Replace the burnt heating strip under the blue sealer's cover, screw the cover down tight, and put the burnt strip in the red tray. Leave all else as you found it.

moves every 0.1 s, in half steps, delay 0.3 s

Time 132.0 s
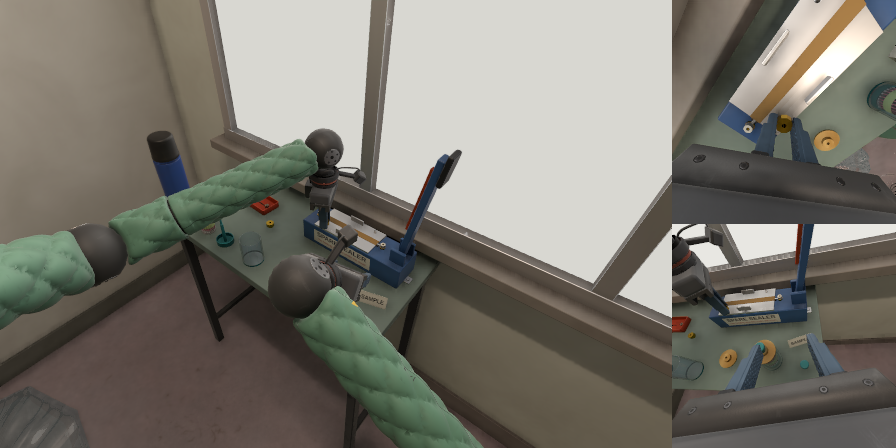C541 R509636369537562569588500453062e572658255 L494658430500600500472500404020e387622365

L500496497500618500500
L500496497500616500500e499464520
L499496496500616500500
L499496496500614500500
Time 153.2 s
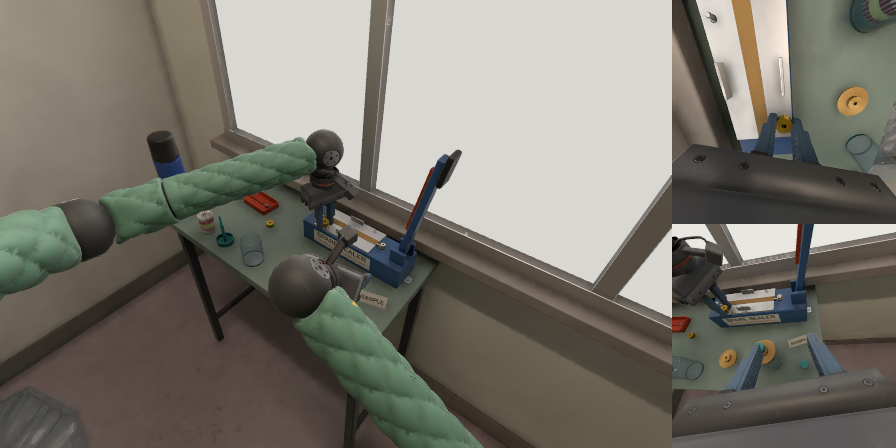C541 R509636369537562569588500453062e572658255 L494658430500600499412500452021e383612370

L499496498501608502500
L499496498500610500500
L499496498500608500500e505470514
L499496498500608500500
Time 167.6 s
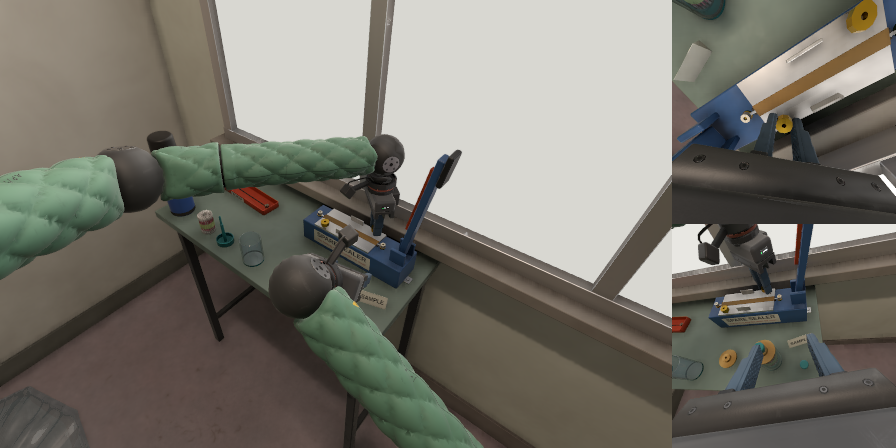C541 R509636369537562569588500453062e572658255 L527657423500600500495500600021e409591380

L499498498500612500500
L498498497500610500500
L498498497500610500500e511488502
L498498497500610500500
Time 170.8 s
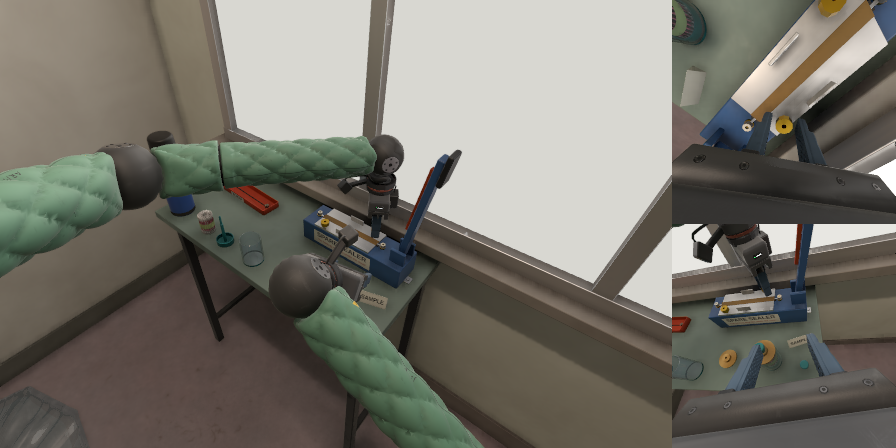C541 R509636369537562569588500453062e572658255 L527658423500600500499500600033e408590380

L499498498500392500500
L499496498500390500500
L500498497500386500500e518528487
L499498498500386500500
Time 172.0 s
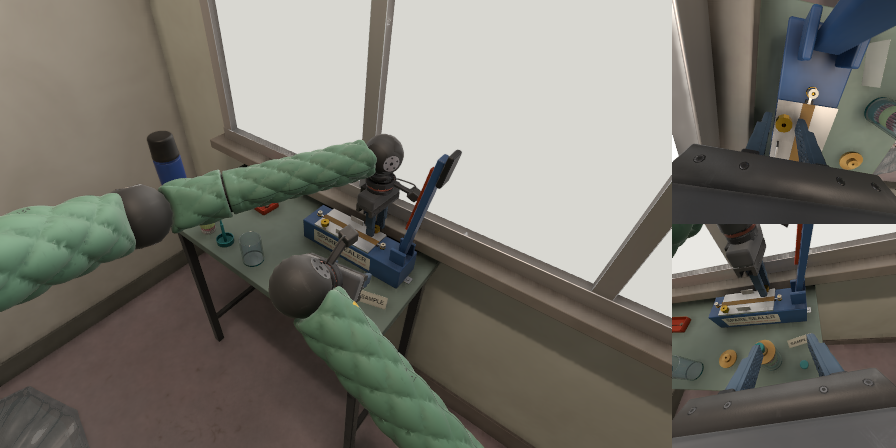C541 R509636369537562569588500453062e572658255 L527657423500600499443500418033e411607373

L499498498501436502500
hold
L499496498500498500500
hold
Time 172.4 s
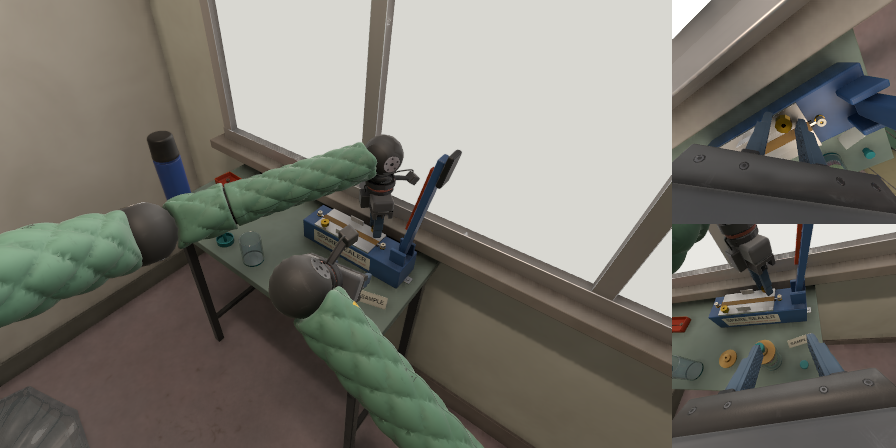C541 R509636369537562569588500453062e572658255 L527658423500600500517500401033e413614369

L499496498502502499467
L499496498502508499500
L499496498500524500500
L499496498500562500500
L499496498500598500500e503468518
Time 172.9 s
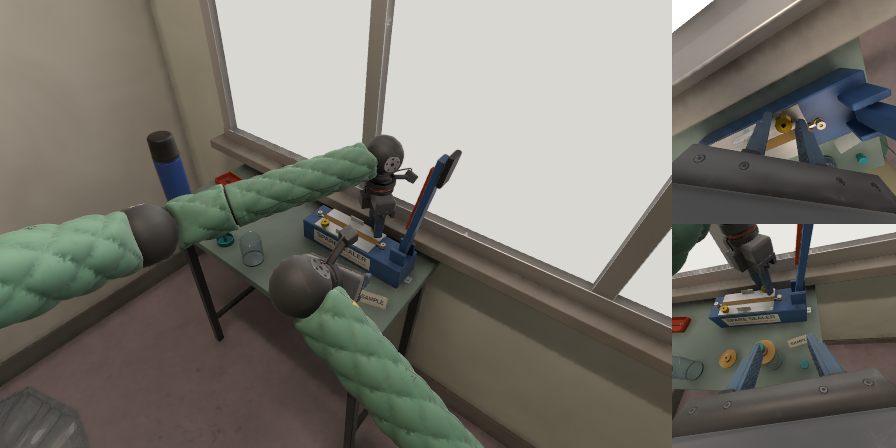C541 R509636369537562569588500453062e572658255 L527658423500600500520500402033e413615368

L499496498500612500500
L499496498500614500500
L499496498500616500500e504466517
L499496498500614500500
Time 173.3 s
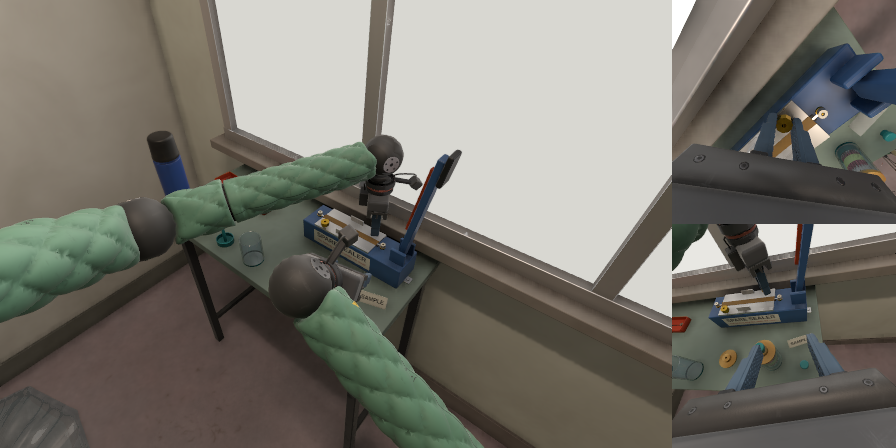C541 R509636369537562569588500453062e572658255 L527658423500600500477500403021e412611371

L498496497500612500500
L498496497500616500500e507468514
L498496497501616502500
L498496497501614502500
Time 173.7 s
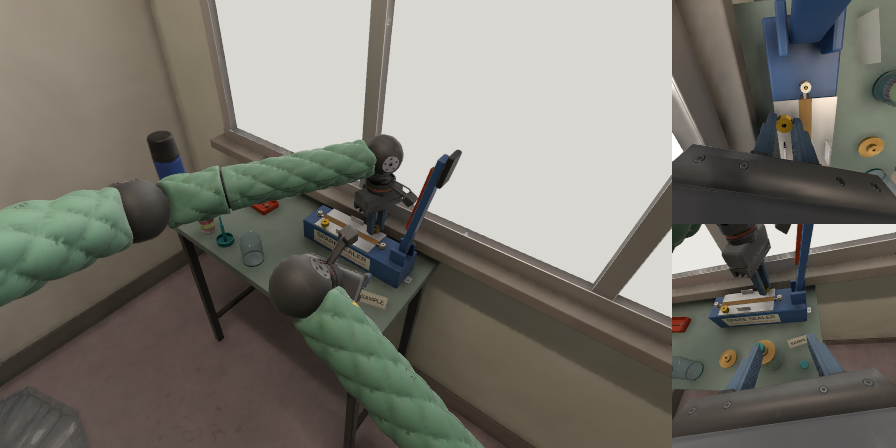C541 R509636369537562569588500453062e572658255 L527658423501600500412500453021e410604374

L498496497500614500500e511476509
L498496497500614500500
L498496497500612500500
L498496497501610502500e513478508
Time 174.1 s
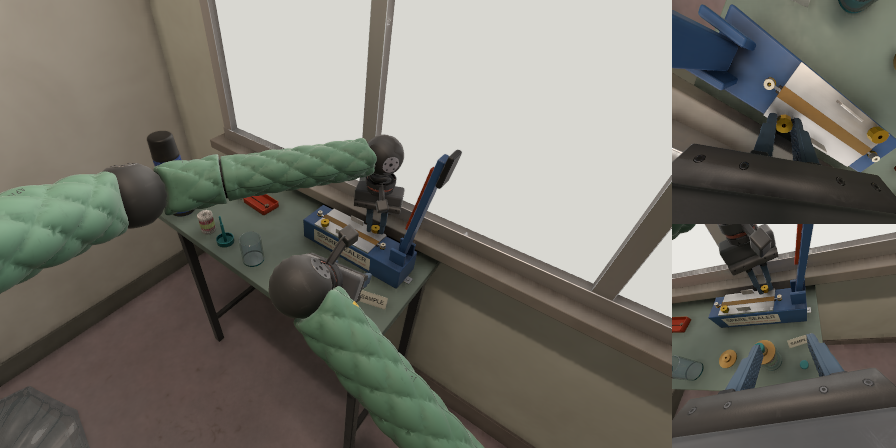C541 R509636369537562569588500453062e572658255 L527658423500600500404500527021e409598377

L498496497501610502500
L496496498500608500500
L496496498500608500500e513482505
L496496498501610502500
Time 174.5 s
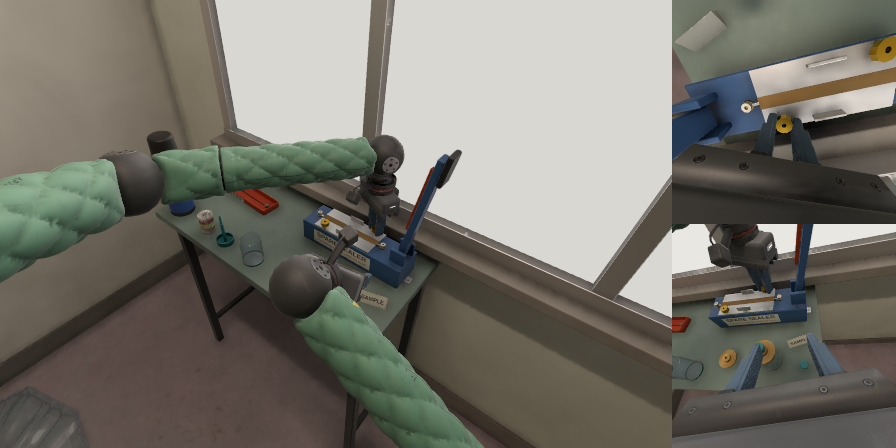C541 R509636369537562569588500453062e572658255 L527658423500600500465500594021e408592379

L496496498501610502500
L496496498501610502500e515484504
L497496500501608502500
L497496500501610502500
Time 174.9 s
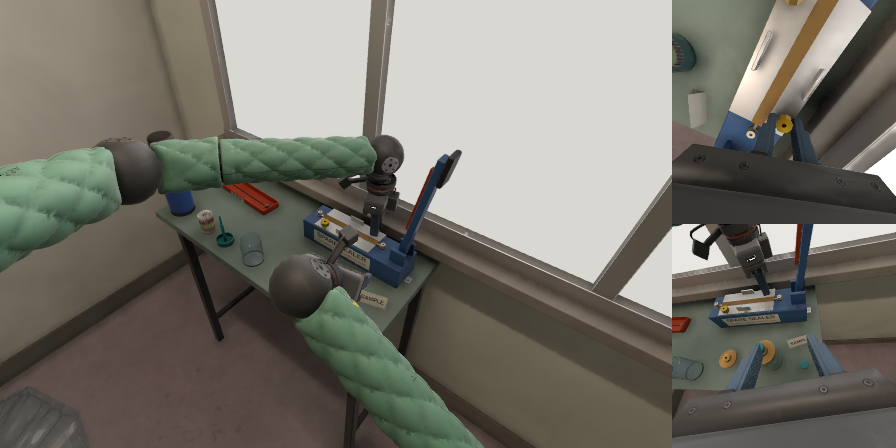C541 R509636369537562569588500453062e572658255 L527658423500600500544500590021e408588381

L497496500500608500500e514488502
L497496500500608500500
L497496500500606500500
L497496500502608499500e514488502
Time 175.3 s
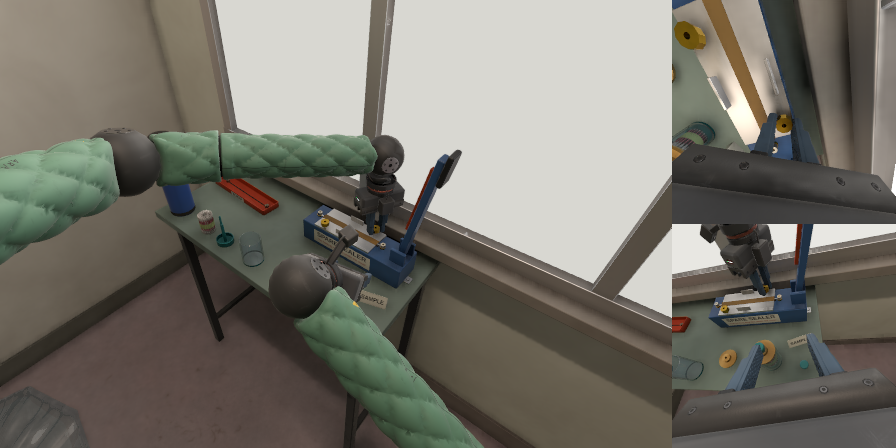C541 R509636369537562569588500453062e572658255 L527658423500600500596500529021e408584382

L497496500502610499500
L499496498500610500500
L499496498500590500500
L499496498500550500500
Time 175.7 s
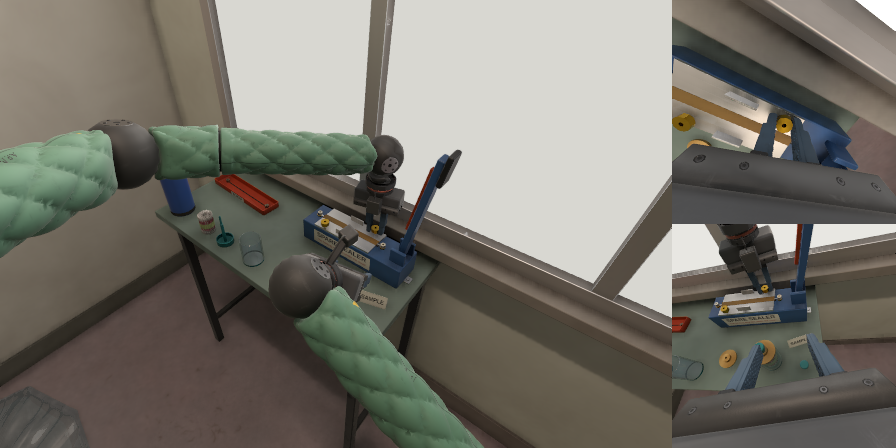C541 R509636369537562569588500453062e572658255 L527658423500600500587500450021e408580383

L499496498500516500500
hold
hold
L499496498500496500512
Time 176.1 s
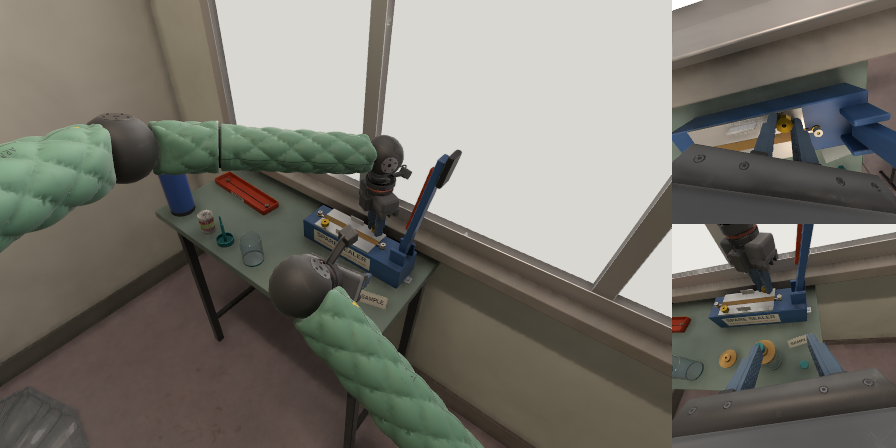C541 R509636369537562569588500453062e572658255 L527658423500600500541500409021e408579383

L499496498500484500500
L499496498500448500500e512506496
L499498498500412500500
L499496498502394499500
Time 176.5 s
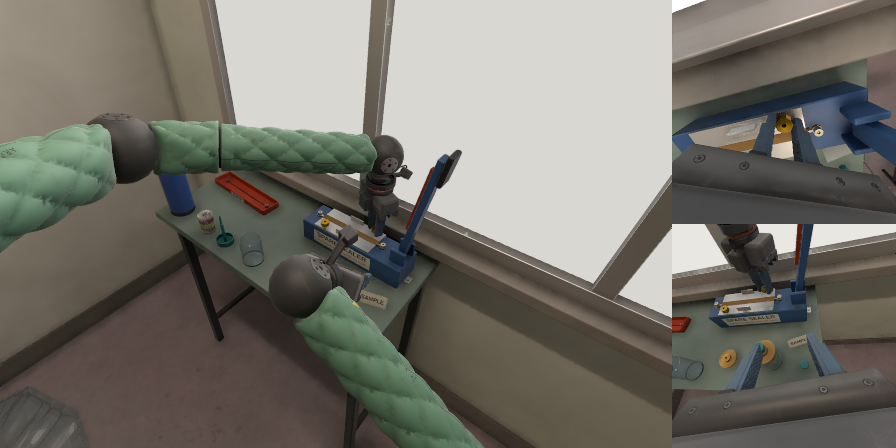C541 R509636369537562569588500453062e572658255 L527658423500600500542500409032e408579383

L500498497500390500500e513520494
L499496498500390500500
L499496498500390500500
L499498498500392500500e514522493
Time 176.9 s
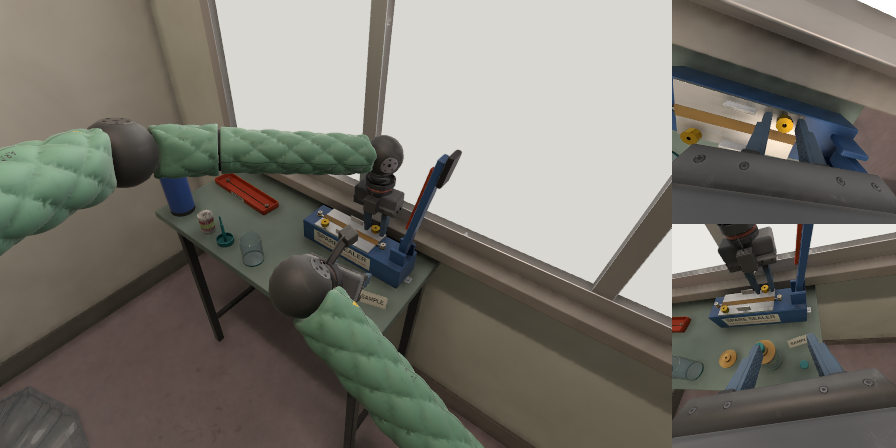C541 R509636369537562569588500453062e572658255 L527658423500600500588500453033e408580383

L499498498500392500500
L499496498500390500500
L499498498500392500500e514520493
L500498497500388500500
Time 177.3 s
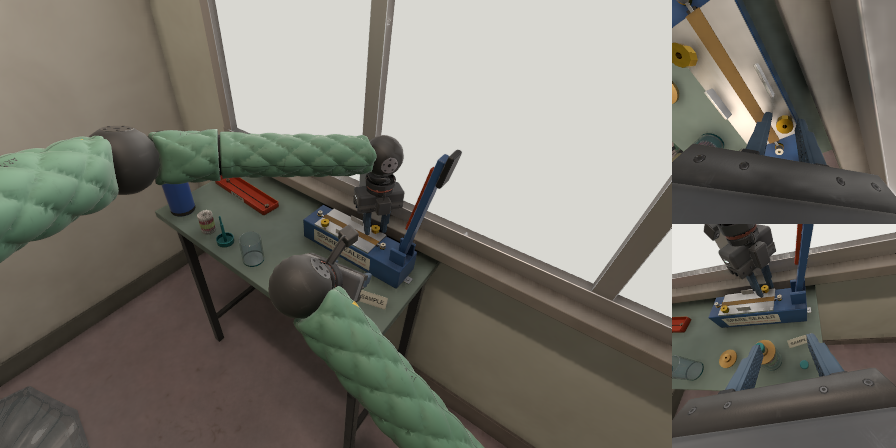C541 R509636369537562569588500453062e572658255 L527658423500600500594500534033e408583382

L500496497501390502500
L499498498500392500500
L499496498500390500500e513522491
L499498498500390500500
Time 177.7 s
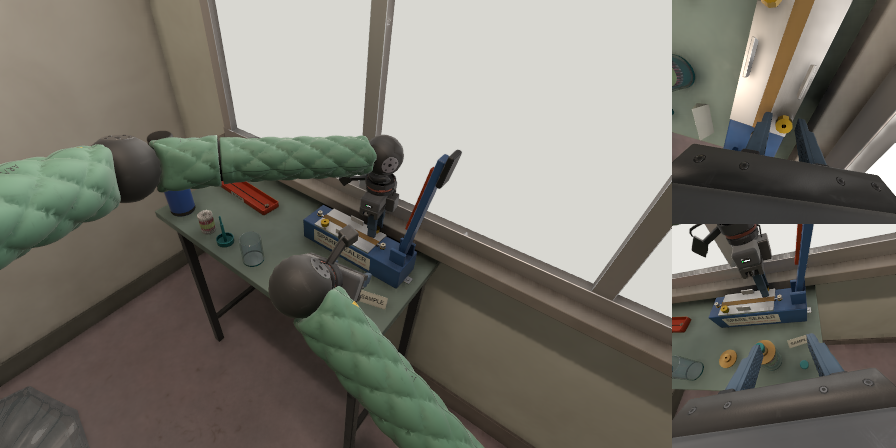C541 R509636369537562569588500453062e572658255 L527658423500600500540500592033e408587381

L500496497500390500500
L498498497500390500500e515524490
L499498498500390500500
L500494500500390500500
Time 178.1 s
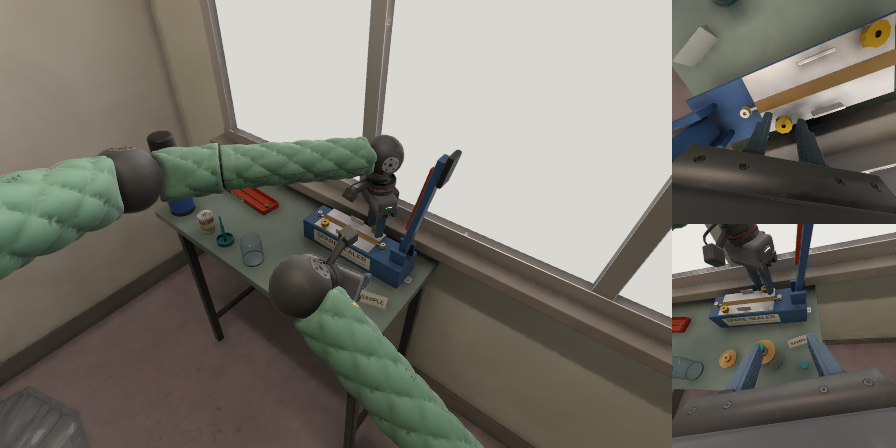C541 R509636369537562569588500453062e572658255 L527658423500600500460500592033e408592379

L499498498500392500500e515528487
L499498498500392500500
L499496498500390500500
L498498497500386500500e517528486
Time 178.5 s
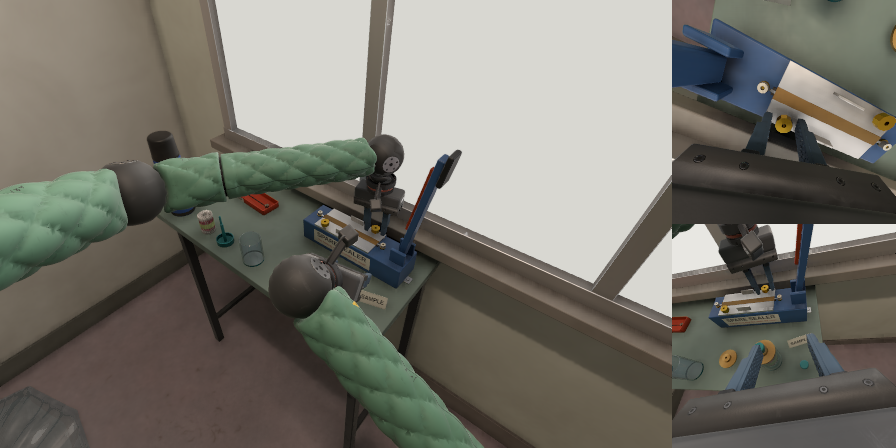C541 R509636369537562569588500453062e572658255 L527658423500600499405500533033e409597377

L499496498500384500500
L499498498501384502500
L500498497501384502500e519530482
L500496497502386499500
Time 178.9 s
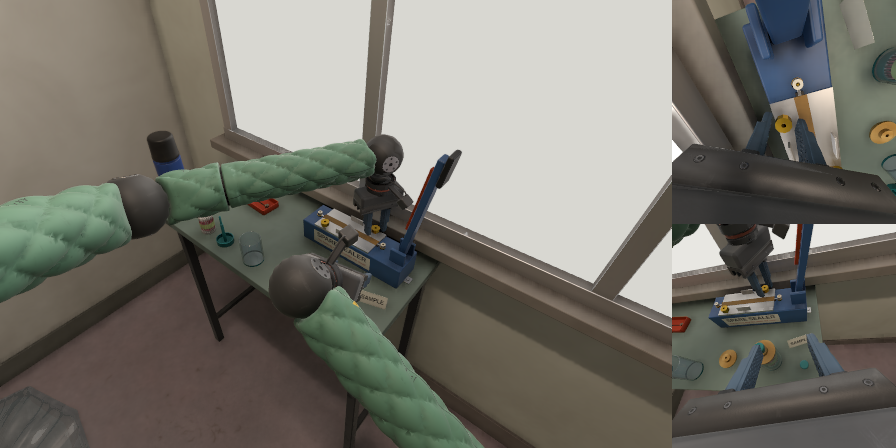C541 R509636369537562569588500453062e572658255 L527658423500600499412500452033e410603375

L499496498502384499500
L498498497500392500500e522532480
L499498498500432500500
L499498498500476500500
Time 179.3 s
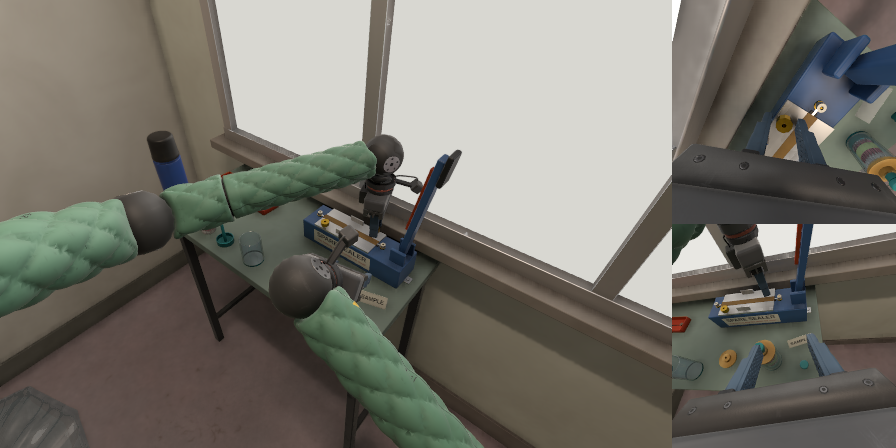C541 R509636369537562569588500453062e572658255 L527658423501600500479500402033e411609371

hold
L499496498
L499496498500502500467
L499496498500508500500
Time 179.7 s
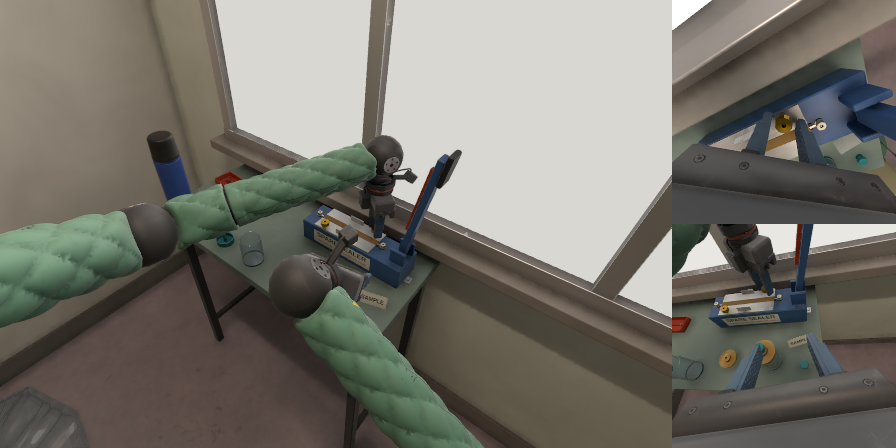C541 R509636369537562569588500453062e572658255 L527658423501600500521500402033e413614368

L499496498500522500500
L499496498500558500500
L499496498502594499500e500468517
L499496498502610499500
L499496498500616500500
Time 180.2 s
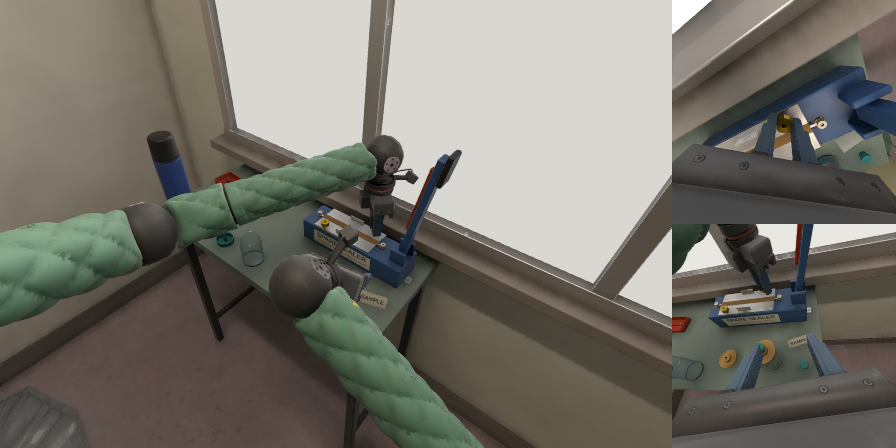C541 R509636369537562569588500453062e572658255 L527658423500600500513500401020e413614369

L499496498500616500500e504468517
L499496498500616500500
L498496497500616500500e506468515
L498496497500614500500
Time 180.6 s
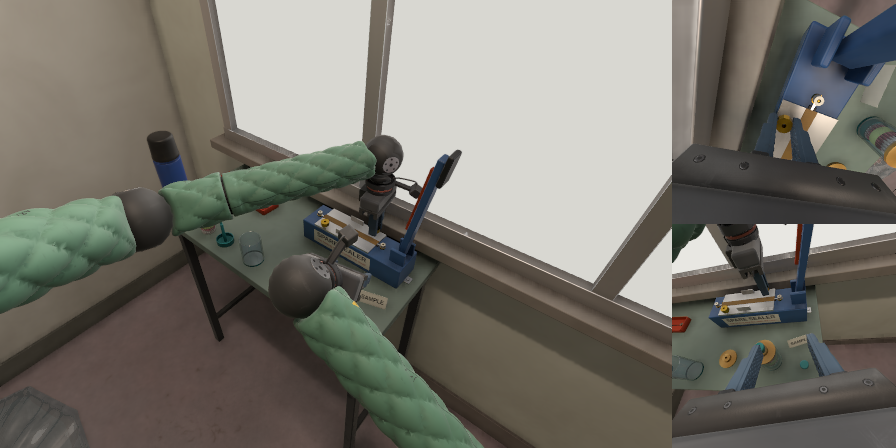C541 R509636369537562569588500453062e572658255 L527658423500600500441500419020e411607372

L498496497500616500500
L498496497500614500500e510472510
L498496497500614500500
L498496497500612500500
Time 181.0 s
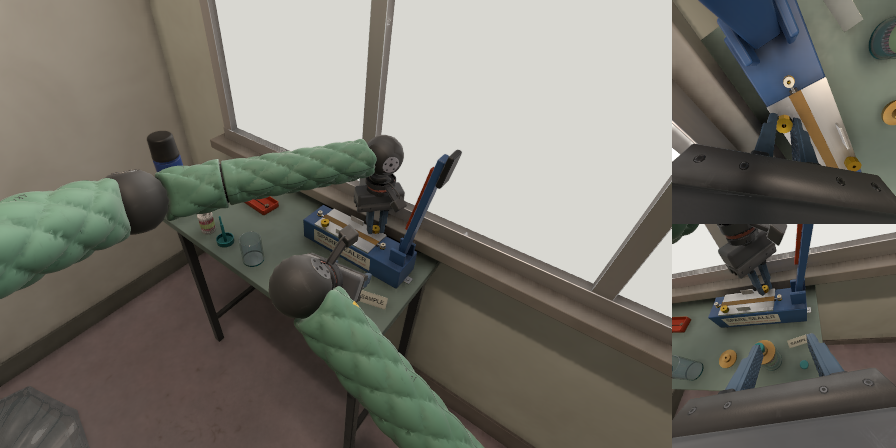C541 R509636369537562569588500453062e572658255 L527658423500600500400500492020e409600376

L498496497500614500500e510478508
L498496497500610500500
L498496497500610500500
L498496497500610500500e511482505
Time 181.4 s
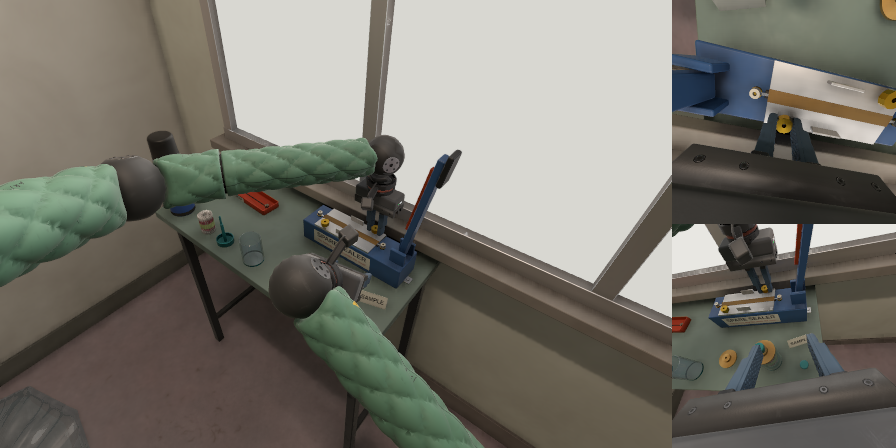C541 R509636369537562569588500453062e572658255 L527658423500600500422500562020e409595378

L496496498500610500500
L496496498500608500500
L496496498500610500500e512484504
L496496498500610500500
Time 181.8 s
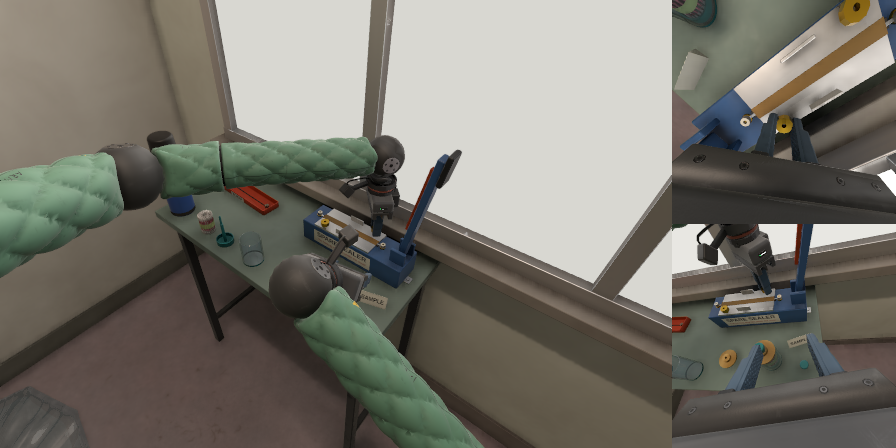C541 R509636369537562569588500453062e572658255 L527658423500600500503500600020e409589380

L497496500500610500500
L497496500500610500500e514488502
L497496500500608500500
L497496500500608500500
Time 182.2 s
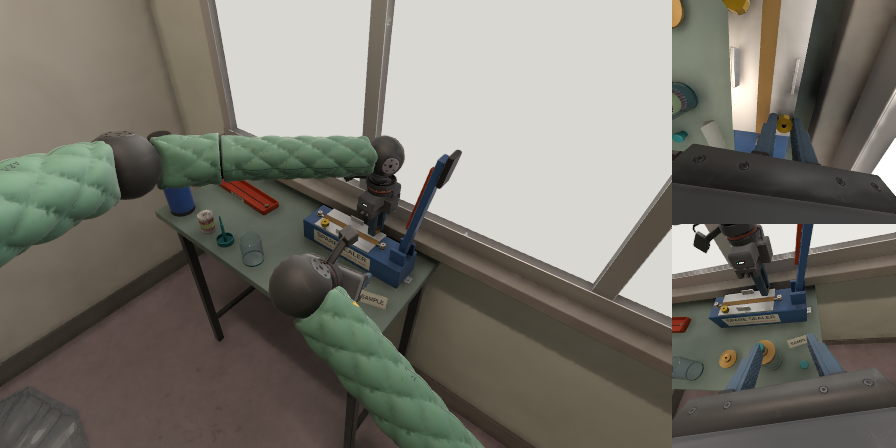C541 R509636369537562569588500453062e572658255 L527658423500600501575500566020e408585382

L497496500500610500500e514490502
L497496500500610500500
L497496500500610500500
L499496498500606500500e514494500
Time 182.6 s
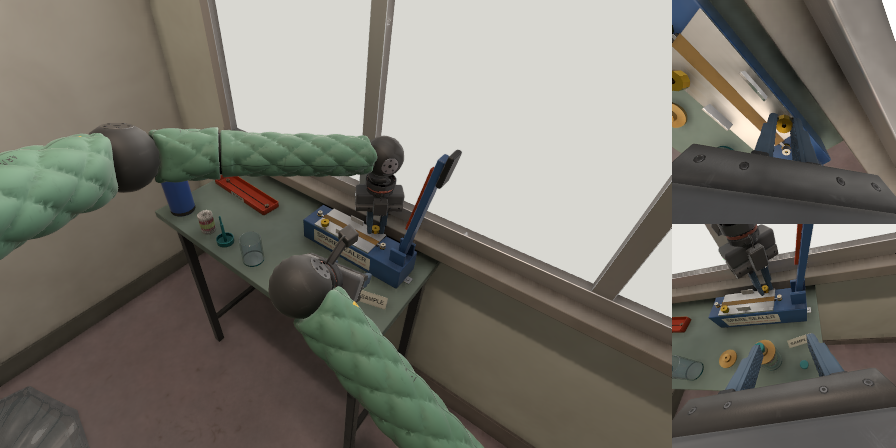C541 R509636369537562569588500453062e572658255 L527658423500600501600500491020e408582382

L499496498500594500500
L499496498500556500500
L499496498500518500500
hold
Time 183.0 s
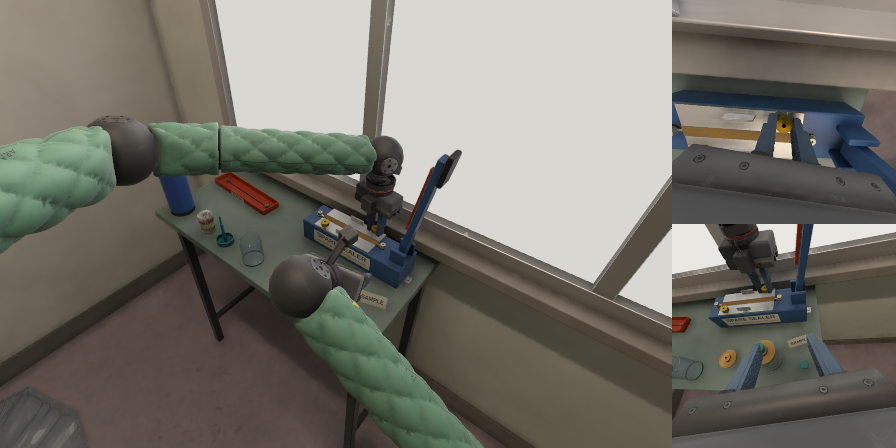C541 R509636369537562569588500453062e572658255 L527658423501600500562500421020e408579383

hold
L499496498500496500514
L499496498500486500500
L499496498500448500500e515508497
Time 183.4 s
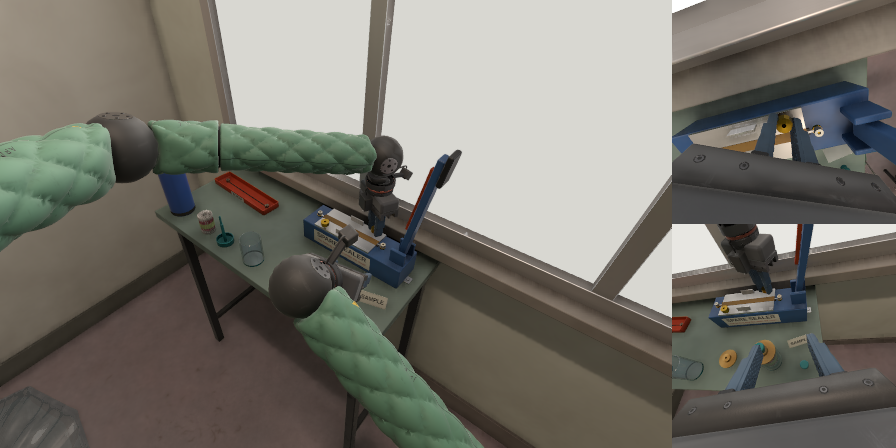C541 R509636369537562569588500453062e572658255 L527658423501600500540500408020e408578383

L499498498500410500500
L499496498500394500500
L498498497500392500500e513520494
L499496498500390500500
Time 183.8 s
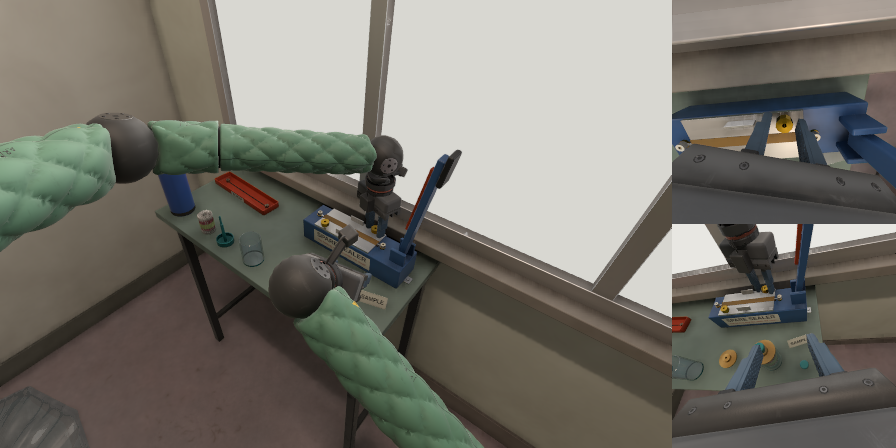C541 R509636369537562569588500453062e572658255 L527658423501600500555500417034e408578383

L499496498500392500500
L500498497500392500500e515518494
L500498497500392500500
L500494500500390500500
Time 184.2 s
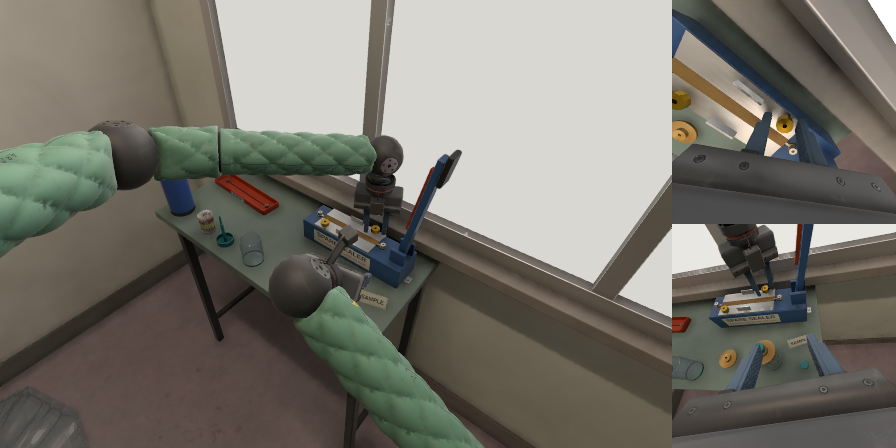C541 R509636369537562569588500453062e572658255 L527658423500600500600500493034e408581383

L499496498500388500500
L499498498500392500500e516524491
L498498497500390500500
L499496498500392500500e514520493
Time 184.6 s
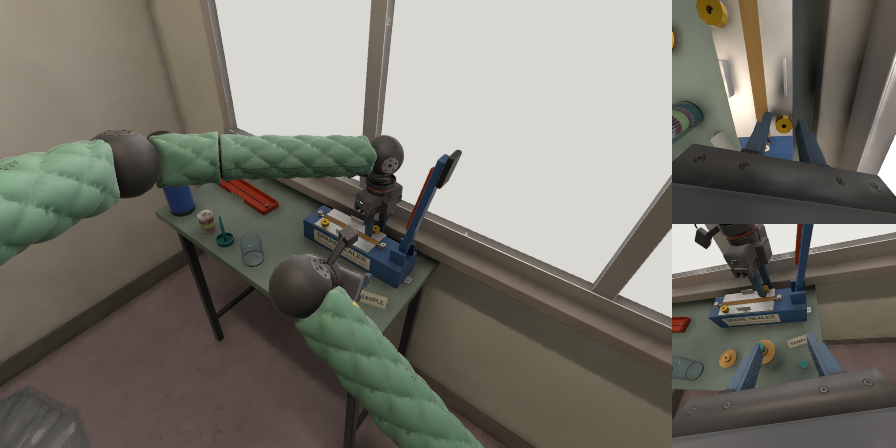C541 R509636369537562569588500453062e572658255 L527658423500600500580500560034e408585382

L499498498500390500500
L499498498500388500500
L500498497500388500500e515524490
L500496497500392500500
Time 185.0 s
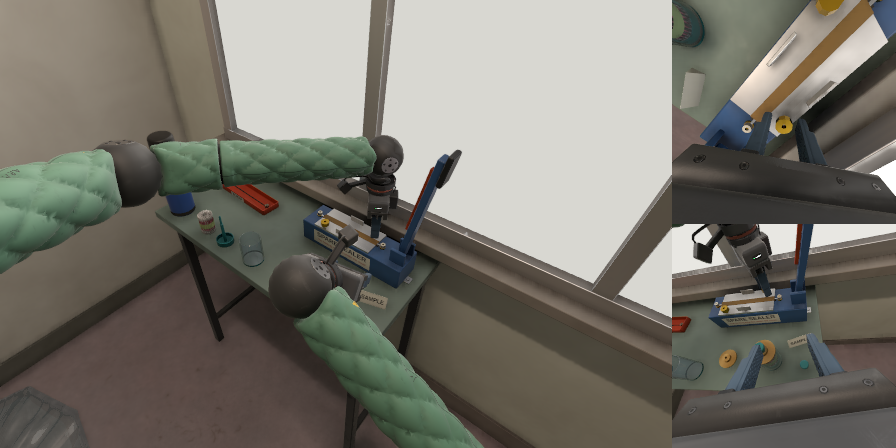C541 R509636369537562569588500453062e572658255 L527658423500600500511500599034e408589380

L499496498500392500500
L498498497500390500500
L499496498500388500500e516524489
L499498498500386500500
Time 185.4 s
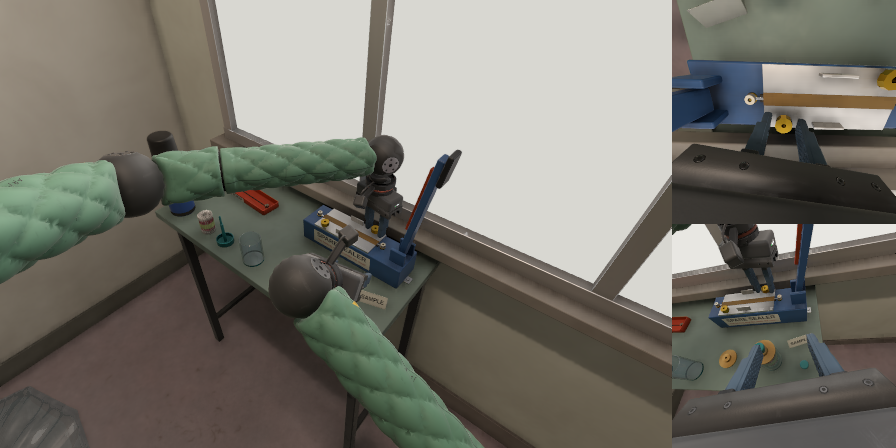C541 R509636369537562569588500453062e572658255 L527658423500600500427500569034e408594379

L500496500500386500500
L498498497500384500500e520530486
L499496498500382500500
L499496498500386500500
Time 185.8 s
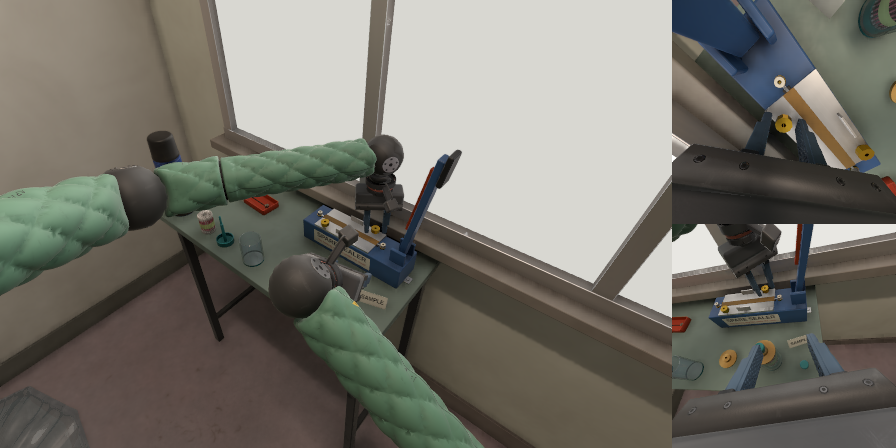C541 R509636369537562569588500453062e572658255 L527658423500600500400500502034e409599376

L500500497500384500500e520530484
L500498497501384502500
L499496498501384502500
L499496498500396500500
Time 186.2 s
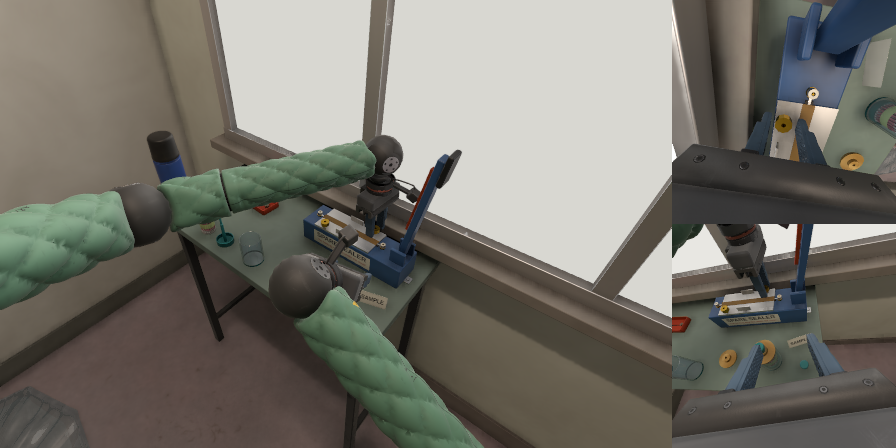C541 R509636369537562569588500453062e572658255 L527658423501600499441500419034e410606373

L499498498502436499500e516516489
hold
L497496500500498500500
hold
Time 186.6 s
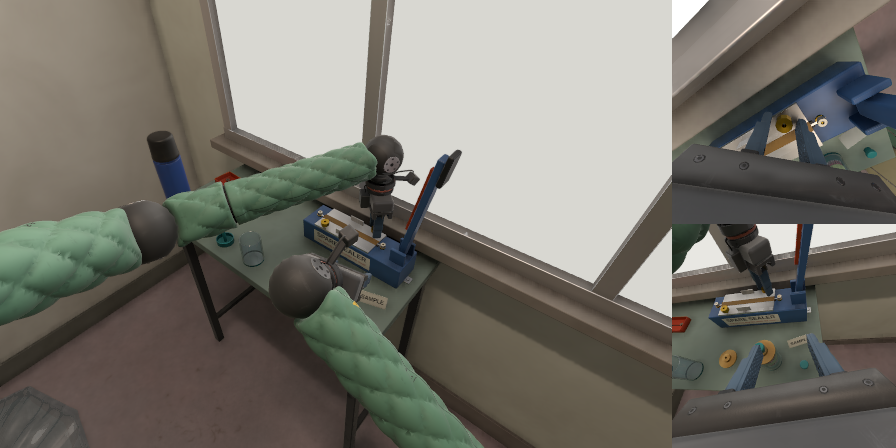C541 R509636369537562569588500453062e572658255 L527658423500600500516500401034e413613369

L499496498500502500466
L499496498500508500500
L499496498500524500500
L499498498500562500500
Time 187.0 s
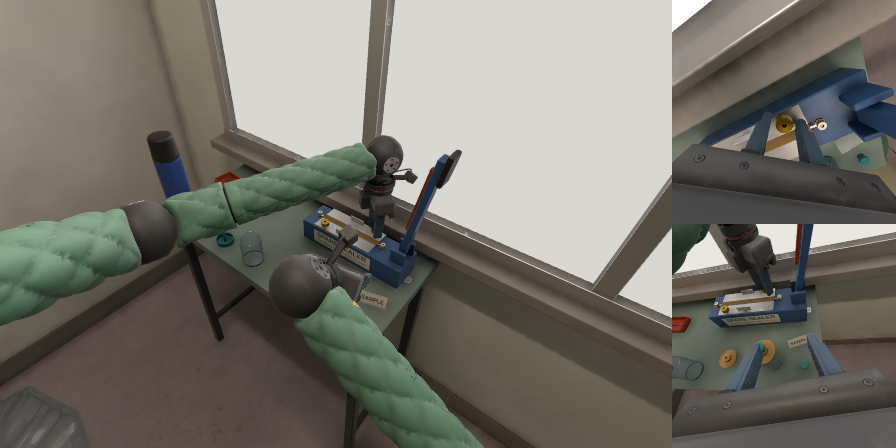C541 R509636369537562569588500453062e572658255 L527658423500600500519500402034e413613369

L499498498500596500500e501470516
L499498498500612500500
L499498498502614499500
L499498498502616499500e501466516
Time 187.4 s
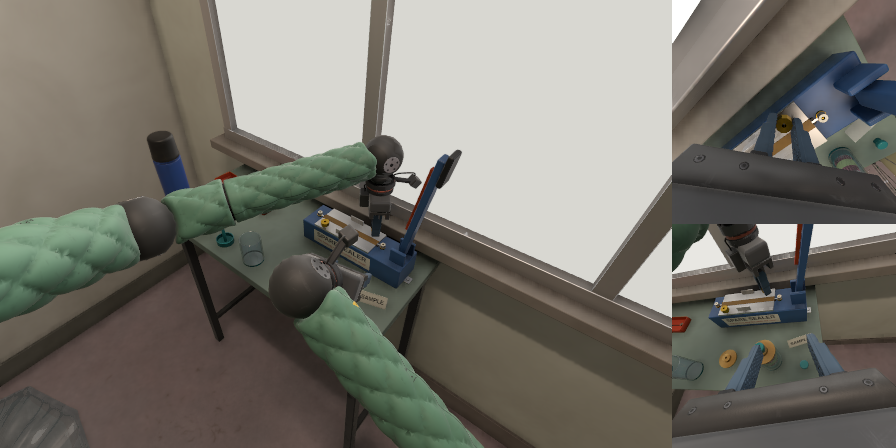C541 R509636369537562569588500453062e572658255 L527658423500600500487500401021e412612370

L499498498500616500500
L498498497500616500500
L498498497500616500500e506472513
L498498497500616500500
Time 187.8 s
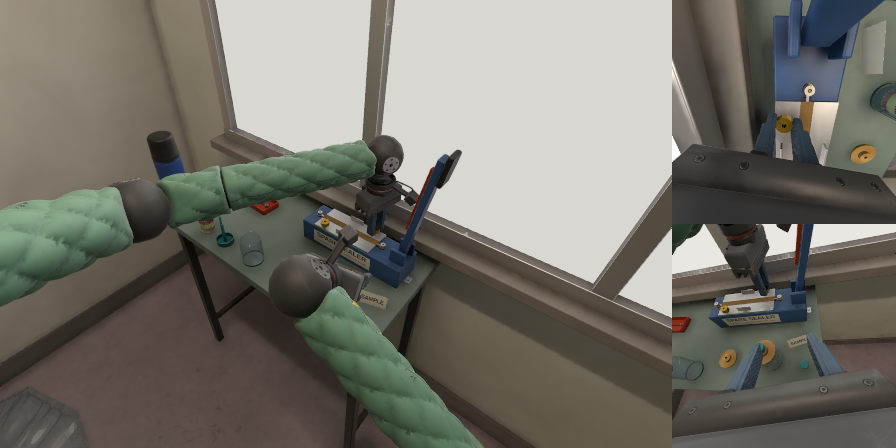C541 R509636369537562569588500453062e572658255 L527658423500600500417500444021e410605374

L498498497500612500500
L498498497500612500500e510478508
L498498497500614500500
L498498497500614500500
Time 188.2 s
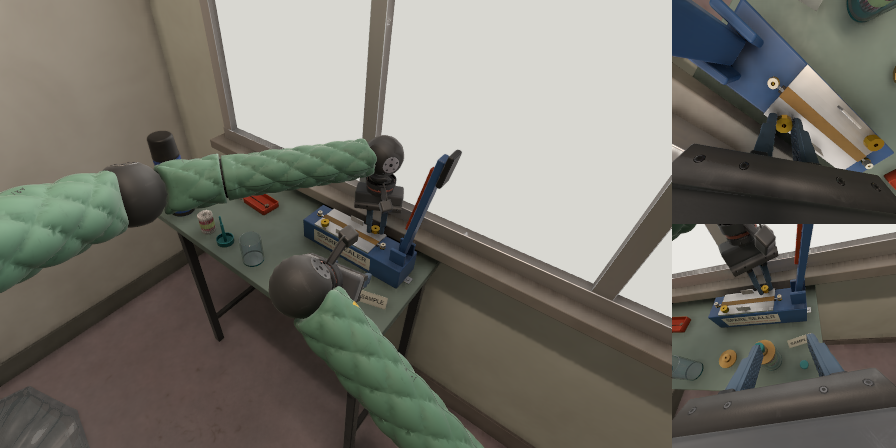C541 R509636369537562569588500453062e572658255 L527658423500600500404500527021e409598377

L498498497500614500500e509478506
L498498497500612500500
L498498497500608500500
L496498498500610500500
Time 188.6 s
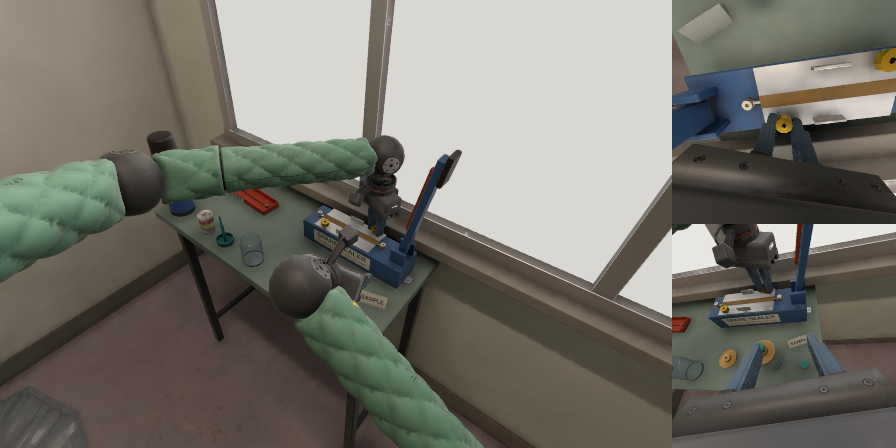C541 R509636369537562569588500453062e572658255 L527658423500600500458500591021e409593379

L496498498500608500500e511482505
L496498498500610500500
L496498498500610500500
L497498500500610500500
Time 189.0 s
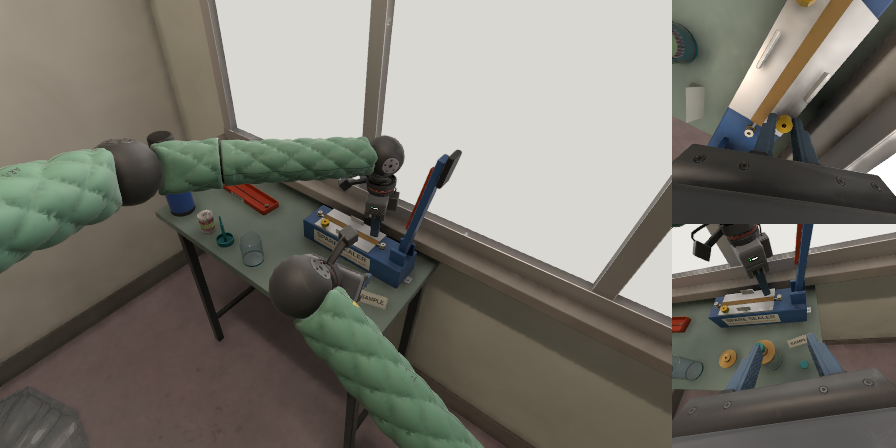C541 R509636369537562569588500453062e572658255 L527658423500600500537500593021e408588381

L497498500500610500500e514486502
L497498500500608500500
L497498500500610500500
L497498500500612500500e513490501
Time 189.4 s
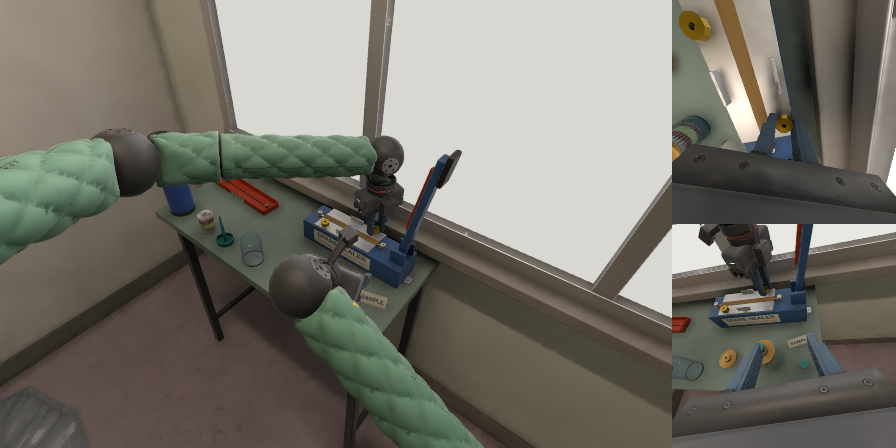C541 R509636369537562569588500453062e572658255 L527658423500600500593500537021e408585382

L497498500500608500500
L499498498500608500500
L499498498500610500500e514496500
L499498498500590500500
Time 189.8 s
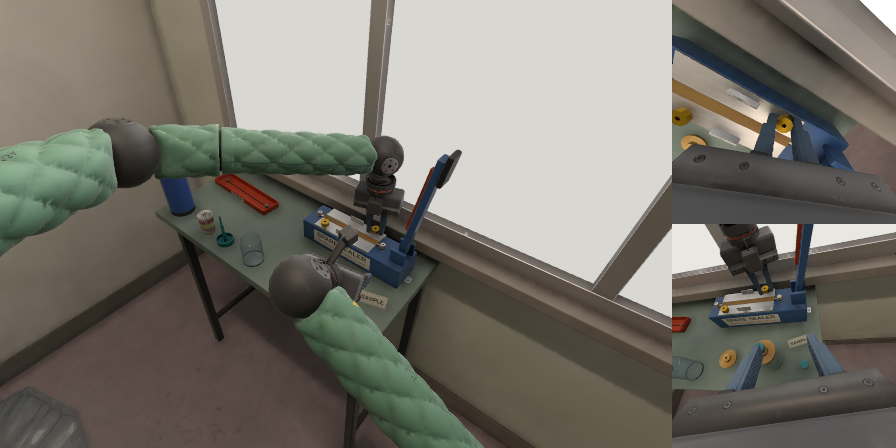C541 R509636369537562569588500453062e572658255 L527658423500600500590500457021e409580383

L499498498500546500500
hold
hold
L499498498500494500512
